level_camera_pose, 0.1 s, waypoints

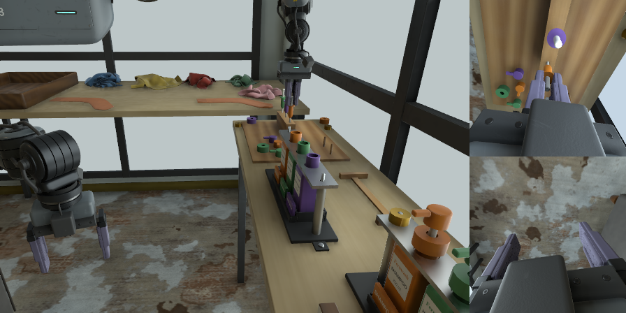R -297 413 471, 0 100 0, -93 0 -37, 94. L 183 239 994, 0 100 0, 100 0 8, 14. Base. Camera 1163, 0 40 92, 100 -1 0
R426603368500600500407500463094 L546560499500600500600500508014 B500500500

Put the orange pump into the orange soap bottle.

L546560499500600500600500507000
